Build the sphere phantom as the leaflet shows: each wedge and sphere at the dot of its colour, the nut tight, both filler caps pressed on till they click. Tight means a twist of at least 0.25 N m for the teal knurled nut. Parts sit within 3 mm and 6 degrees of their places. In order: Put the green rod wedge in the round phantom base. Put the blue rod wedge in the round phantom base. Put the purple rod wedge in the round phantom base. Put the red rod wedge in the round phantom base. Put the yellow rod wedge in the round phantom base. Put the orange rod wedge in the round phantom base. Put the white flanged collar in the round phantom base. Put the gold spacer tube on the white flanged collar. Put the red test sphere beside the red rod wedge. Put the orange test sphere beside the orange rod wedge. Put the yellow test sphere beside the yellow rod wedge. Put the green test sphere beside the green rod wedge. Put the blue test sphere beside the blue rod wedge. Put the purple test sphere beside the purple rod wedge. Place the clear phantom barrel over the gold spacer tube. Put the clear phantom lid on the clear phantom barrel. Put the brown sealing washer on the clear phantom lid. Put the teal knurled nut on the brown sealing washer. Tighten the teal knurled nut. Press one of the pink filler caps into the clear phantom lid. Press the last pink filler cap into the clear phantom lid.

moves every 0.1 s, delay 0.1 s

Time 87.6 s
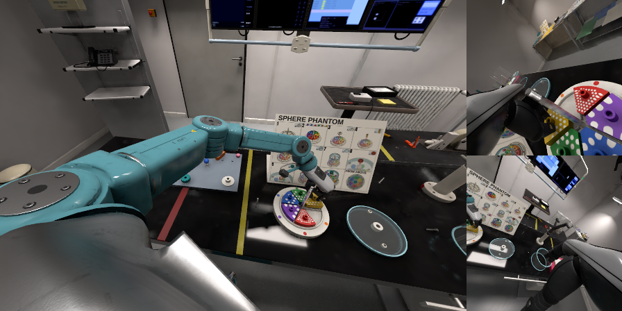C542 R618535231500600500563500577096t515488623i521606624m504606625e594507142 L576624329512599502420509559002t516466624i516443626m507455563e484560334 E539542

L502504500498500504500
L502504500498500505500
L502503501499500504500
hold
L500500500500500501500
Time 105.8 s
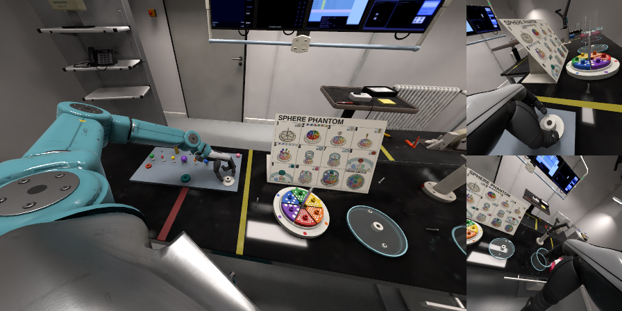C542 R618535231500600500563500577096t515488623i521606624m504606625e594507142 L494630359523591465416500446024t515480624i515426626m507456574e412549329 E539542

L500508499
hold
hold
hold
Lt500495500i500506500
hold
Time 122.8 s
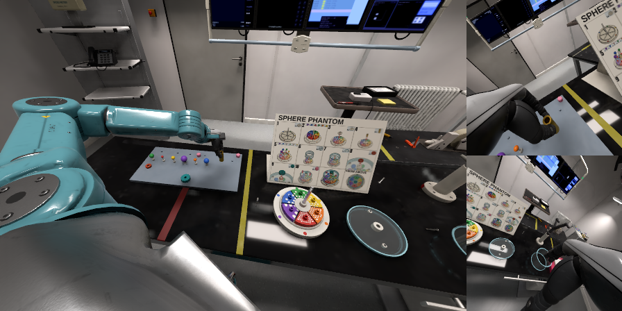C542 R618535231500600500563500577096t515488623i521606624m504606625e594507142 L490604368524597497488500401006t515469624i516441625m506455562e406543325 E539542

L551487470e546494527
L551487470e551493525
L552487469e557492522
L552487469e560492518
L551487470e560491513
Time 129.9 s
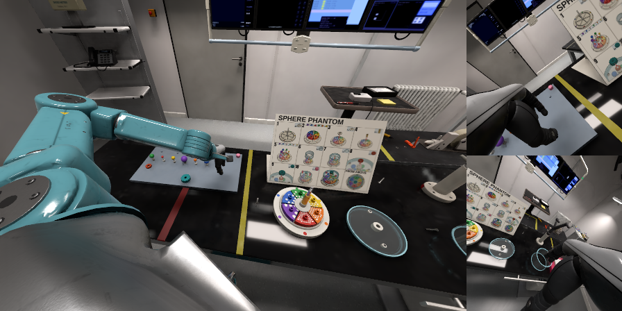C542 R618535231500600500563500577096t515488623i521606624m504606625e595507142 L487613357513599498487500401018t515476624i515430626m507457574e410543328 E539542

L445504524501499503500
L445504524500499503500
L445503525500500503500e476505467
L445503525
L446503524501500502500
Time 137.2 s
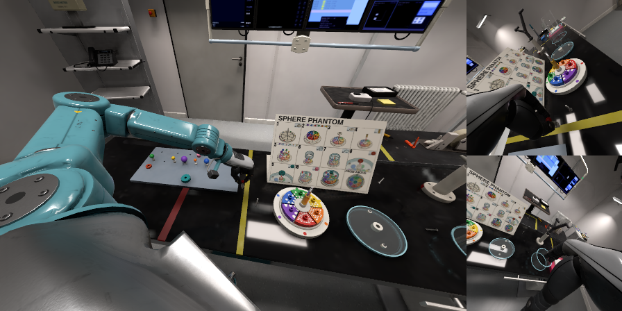C542 R618535231500600500563500577096t515488623i521606624m504606625e595507142 L512612338502600500403502476000t516463624i516441625m507455562e415544331 E539542

L555496472500519499500
L555495473500519499500
L555495473500518499500
L555496473500518499500
L552497474500518499500e558496502
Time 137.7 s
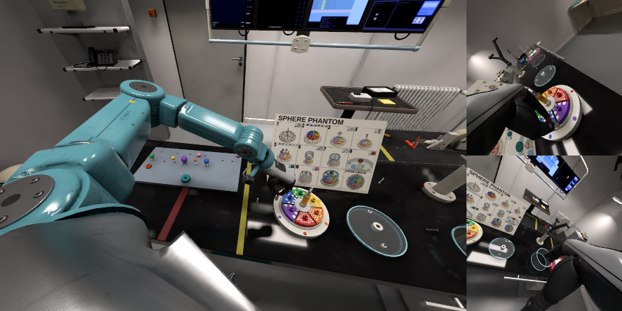C542 R618535231501600500563500577096t515488623i521606624m504606625e595507142 L541610323503600500401503510000t516463624i516441625m507455562e445541342 E539542

L547497477500516499500
L538500482500512499500
L527508486499509499500
L517512492500506499500
L508513497
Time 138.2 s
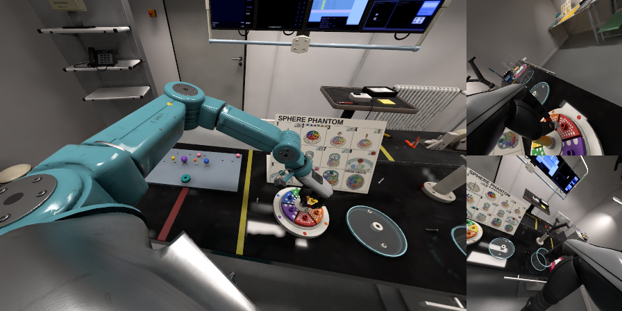C542 R618535231500600500563500577096t515488623i521606624m504606625e594507142 L561612313503600498406504533000t516463624i516441625m507455562e470542341 E539542

L502508499
L499504500
hold
L500500500
hold
hold
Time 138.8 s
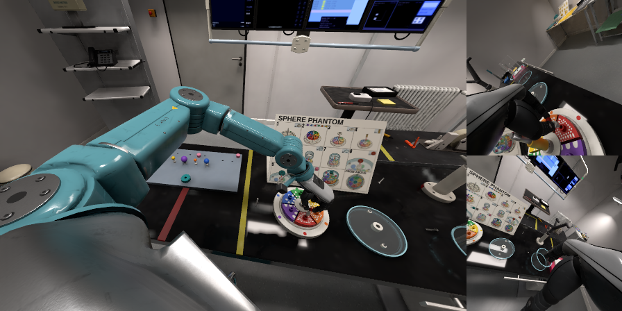C542 R618535231500600500563500577096t515488623i521606624m504606625e595507142 L562614313504600499406504534000t516463624i516441625m507455562e472545341 E539542

L499502500
L498504500
L498505500
L499504500
L500503500
hold
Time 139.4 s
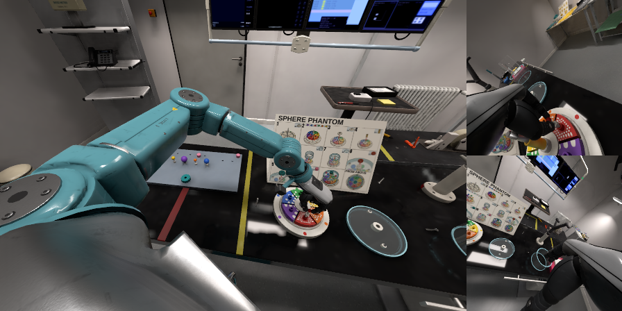C542 R618535231500600500563500577096t515488623i521606624m504606625e595507142 L562616313504600499406504534000t516463624i516441625m507455562e472546341 E539542

hold
hold
L500501500
L500503500
L500505500
L500505500
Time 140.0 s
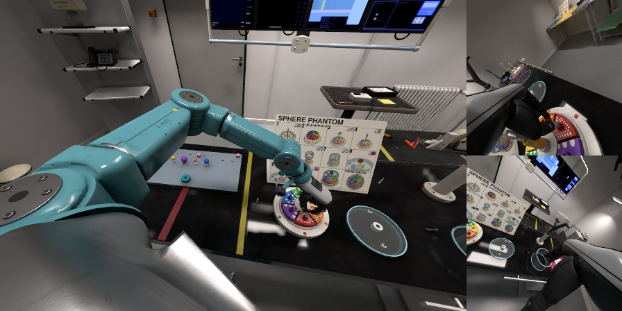C542 R618535231500600500563500577096t515488623i521606624m504606625e595507142 L562617313504600499406504534000t516463624i516441625m507455562e472546341 E539542

L500503500
hold
hold
Lt501495499i500505499
Lt500498500i500502500
Lt500501500i500499500
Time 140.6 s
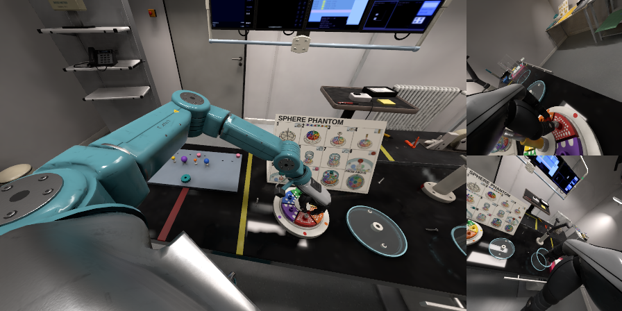C542 R618535231500600500563500577096t515488623i521606624m504606625e595507142 L562618313504600499406504534001t516464624i516441625m507455562e472547340 E539542

Lt500501500
Lt500502500i500498500
L500499500t500503500i500498500
L500495500t500507500i500494500m500500502
L499491500t500509500i500493500
L495486503t500508500i499494500m500501507e494489502
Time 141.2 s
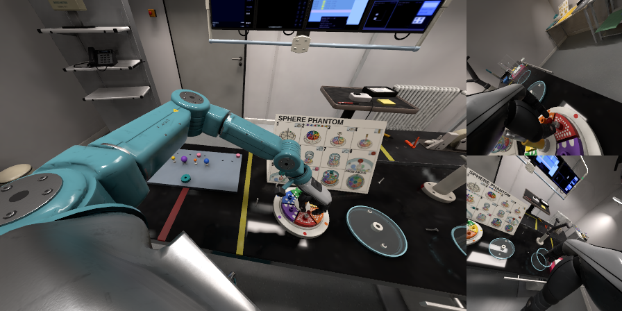C542 R618535231500600500563500577096t515488623i521606624m504606625e595507142 L562617313504600499406504534009t515469624i516436625m507455563e472547341 E539542

L490483507500498501500m500500506
L478483515500495501500m499500506
L465486523500492500500m499500502
L455490530500491500500m500500502
L451493534500490501500m500500502e446493500
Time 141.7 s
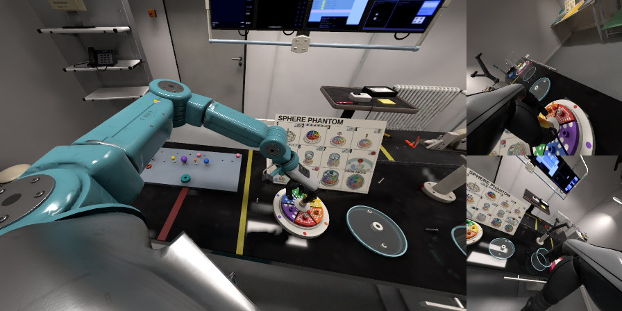C542 R618535231500600500563500577096t515488623i521606624m504606625e594507142 L550609320504600499404504526017t515475624i515431625m506456570e461541343 E539542

L450498535499490501500e446495495
L450503535499490501500m500500502
L450506536500491501500m500500502
L450510535500491502500
L451509536500490501500
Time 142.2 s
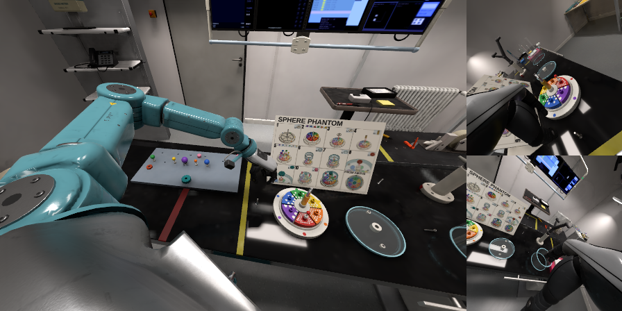C542 R619537231500600500563500577096t515488623i521606624m504606625e595508142 L524611339503600499400503509017t515476624i515431625m506456573e433542340 E539542

L450509536500490501500m500500501
L450508536500490501500
L450507536500491501500
L450507536500491502500
L450506536500490502500
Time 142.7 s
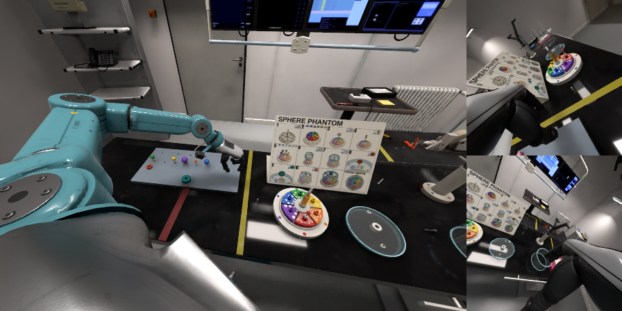C542 R619536231500600500563500577096t515488623i521606624m504606625e595508142 L498615358502600499400502492017t515476624i515431625m506456574e413544331 E539542

L450504536501490501500
L449504535500490501500
L450505535500490501500
L452506534500490501500
L456505532500491501500
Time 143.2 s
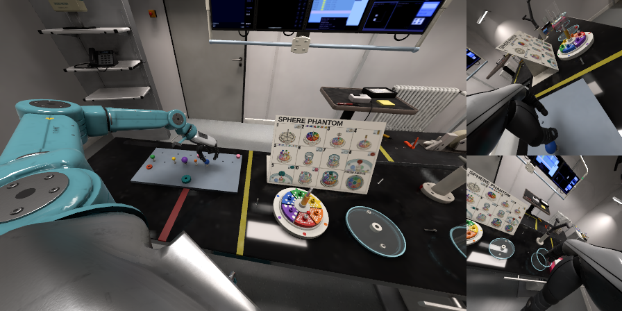C542 R619536231500600500563500577096t515488623i521606624m504606625e595508142 L472618376501600499403500474017t515476624i515431625m506456574e404544323 E539542

L462504528500493501500
L469504522500494501500
L476504517501495501500
L483502512501497500500
L489501508500498500500
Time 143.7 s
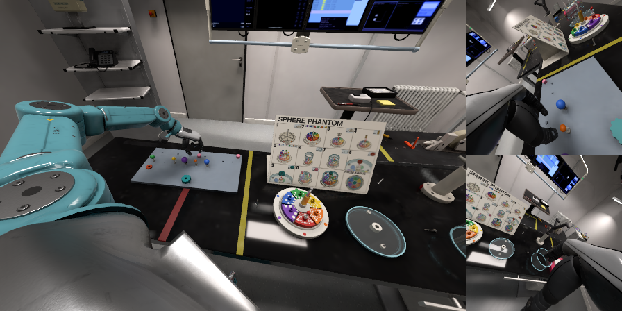C542 R619536231500600500563500577096t515488623i521606624m504606625e595508142 L455620389500600500407500463017t515476624i515431625m506456574e404545323 E539542

hold
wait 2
L500500500
hold
hold
L501505497
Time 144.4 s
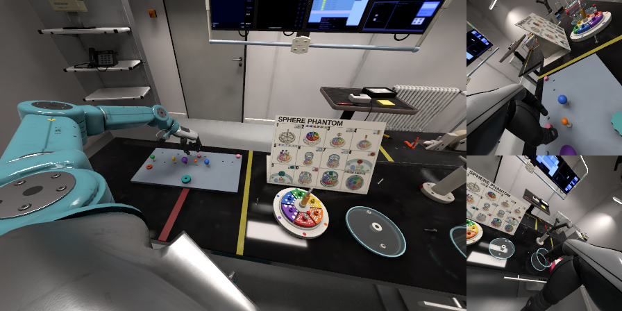C542 R619536231500600500563500577096t515488623i521606624m504606625e595508142 L453620390500600500408500462017t515476624i515431625m506456574e404545323 E539542

L503509494
L504515491
L504518490
L503518493
L501515497501499500500
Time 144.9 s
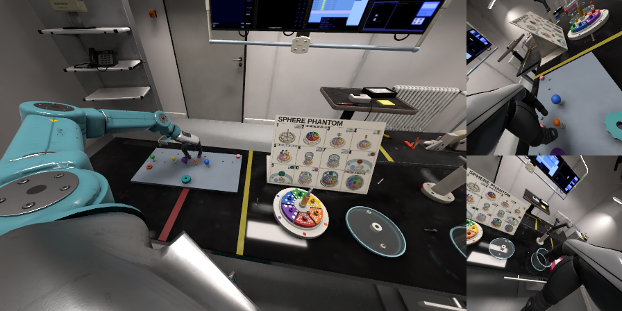C542 R619536231500600500563500577096t515488623i521606624m504606625e595508142 L454626387500600500408500462017t515476624i515431625m506456574e404546323 E539542

L500510499
L500506499500500500500
L500503500
hold
hold
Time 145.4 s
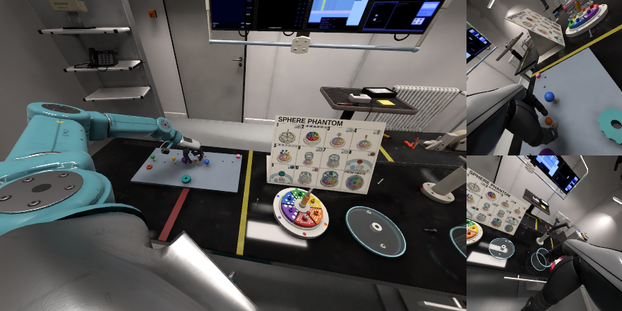C542 R619536231500600500563500577096t515488623i521606624m504606625e595508142 L454631386500600500408500461017t515476624i515431625m506456574e405547324 E539542

hold
Lt500495500i500505500
hold
Lt500495500i500505500
Lt500495500i500505500
Lt500496500i500505500
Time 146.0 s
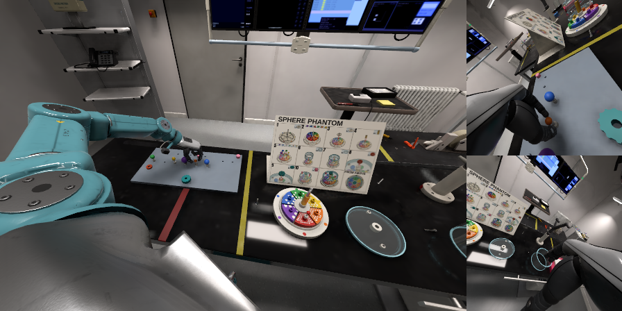C542 R619536231500600500563500577096t515488623i521606624m504606625e595508142 L454631386500600500408500461010t515471624i515436625m506456574e405547324 E539542

Lt500496500i501505500
Lt500495500i501505500
Lt500499500i500501500
Lt500496498i500505498m500500499
Lt500493497i501508497m500500497
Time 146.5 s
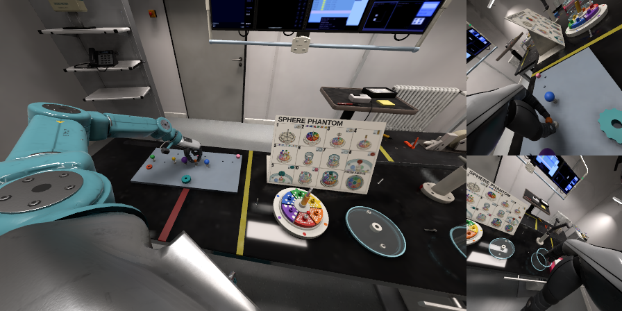C542 R619536231500600500563500577096t515488623i521606624m504606625e595508142 L454630386500600500408500461004t515467625i516440626m506456574e405547324 E539542

hold
Lt501492498m500500497
Lm500500497
Lm500500497
Li501507498m500500497
